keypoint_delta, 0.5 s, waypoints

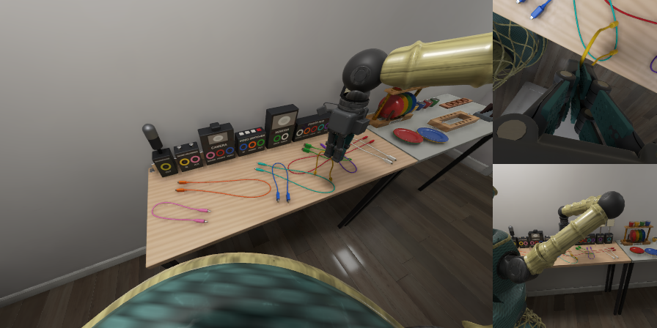R 278 350 386, 5 99 -9, 85 1 52, 3. Base. Head 5 46. Camera 1410, 0 72 70, 100 0 0

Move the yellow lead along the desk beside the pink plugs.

R463444488504500502496500497 B500500500
